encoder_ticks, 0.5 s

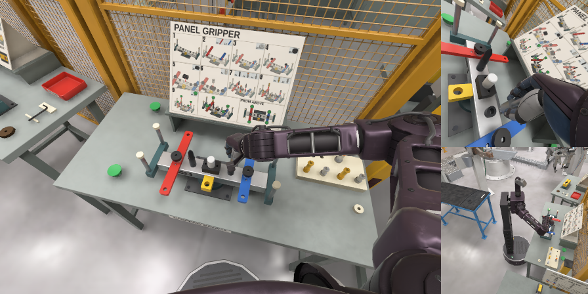R joints 70 49 -102 119 28 -58 73, 455 -100 149, 0 0 -100, 95 31 0, 14, tips 12 23 104, 20 49 105, 5 51 105, -8 35 48, -18 35 43. Torso joints 808. Base. Head -8 55. Camera 123 -12 691, 57 -8 -82, -14 -99 0
2847,2601,892,3407,2367,1386,2879,14,12,23,104,20,49,105,5,51,105,-8,35,48,-18,35,43,808,0,0,2048,1956,2673

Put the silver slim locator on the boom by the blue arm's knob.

2820,2580,892,3404,2335,1373,2900,0,13,37,100,19,41,102,5,45,102,-8,36,48,-18,34,43,808,0,0,2048,1957,2673
